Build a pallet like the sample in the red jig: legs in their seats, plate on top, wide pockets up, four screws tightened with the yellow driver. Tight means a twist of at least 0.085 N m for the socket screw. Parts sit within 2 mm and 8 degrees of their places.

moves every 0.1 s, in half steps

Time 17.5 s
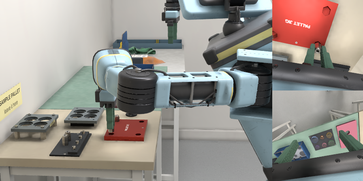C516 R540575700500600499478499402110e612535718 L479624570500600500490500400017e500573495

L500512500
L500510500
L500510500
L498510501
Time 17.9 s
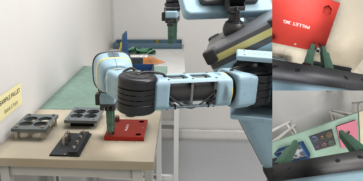C516 R540575700500600499478499402110e612535718 L479627570500600500490500400017e500574495

L500512500
L500512500
L500508500
hold
hold
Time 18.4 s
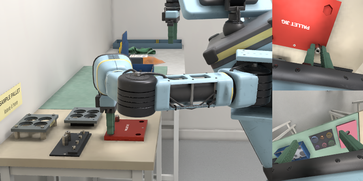C516 R540575700500600499478499402110e612535718 L479628570500600500490500400017e500575495

L500504500500500500510
L500504500500500500509
hold
hold
L500494500
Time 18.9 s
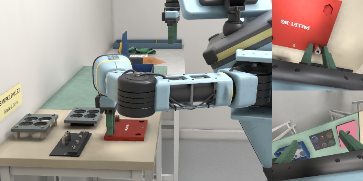C516 R540575700500600499478499402110e612535718 L479629570500600500490500400026e500575495

L497478499
L488462497500494500500
L459460492500472500500e500474504
L430468486500448500500
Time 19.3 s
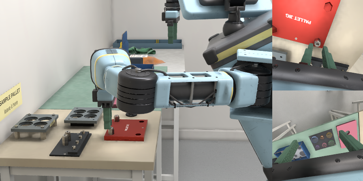C516 R540575700500600499478499402110e612535718 L475623569500600500499500400026e500572496

L413482482500436500500
L406492481500432500500
L406498481500432500500
L413498482500438500500
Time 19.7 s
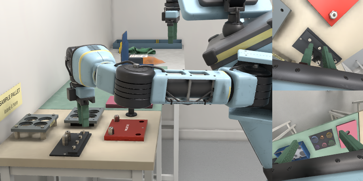C516 R540575700500600499478499402110e612535718 L455620565501600500547500412026e498571501

L434498486501452502500
L456500489499466503500e495492522
L478500495
hold
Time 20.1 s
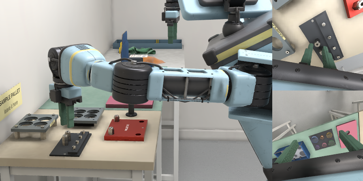C516 R540575700500600499478499402110e612535718 L445620563501600500569499427026e497570506

L500500500500500500500
hold
hold
L500518500501500502500
L498534501
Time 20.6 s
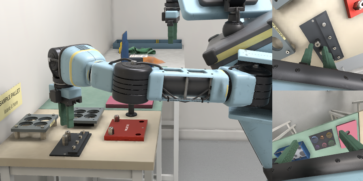C516 R540575700500600499478499402110e612535718 L445621563500600500569500427026e497571506

L498542501
L500538500
L500524500
hold
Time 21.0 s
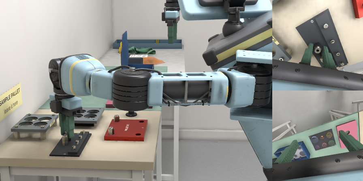C516 R540575700500600499478499402110e612535718 L445629563500600500569500427026e497574505

hold
L500498500500498500475
hold
L500500500500500500500
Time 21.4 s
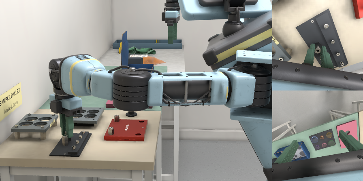C516 R540575700500600499478499402110e612535718 L445628563500600500569500428017e497574506

hold
L503496501
L503478501
L503456503500502500500
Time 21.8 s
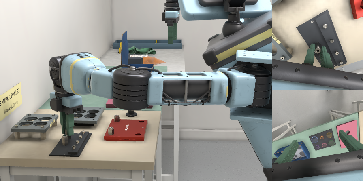C516 R540575700500600499478499402110e612535718 L445627563500600500569500428017e497574505

L524444513500514500500
L548444529500528500500e506468493
L572464542500534500500
L587490551499534498500
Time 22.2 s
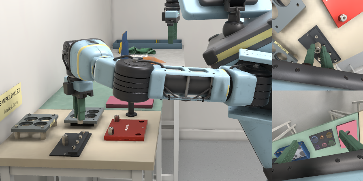C516 R540575700500600499478499402110e612535718 L457616570499600500553501415017e498568504

L591504555499534498500
L592504557500536500500
L594504556500536500500e497496517
L594504556501534497500e496496524
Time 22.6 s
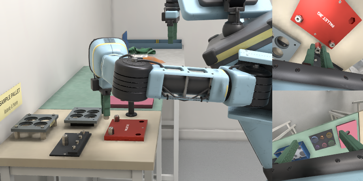C516 R540575700500600499478499402110e612535718 L477617582499600500529500404017e497568507

L591502555501534497500e494496536
L591502555500536500500e494496540
L591504555500536500500e495494546
L587508553499534498500
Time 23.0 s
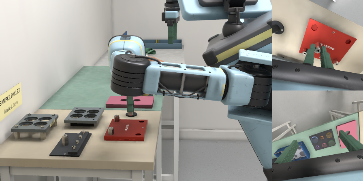C516 R540575700500600499478499402110e612535718 L497618594500600500502500400017e496567515

L564518539499526498500
L537528523500518500500
L515526509502510499500
L505518502
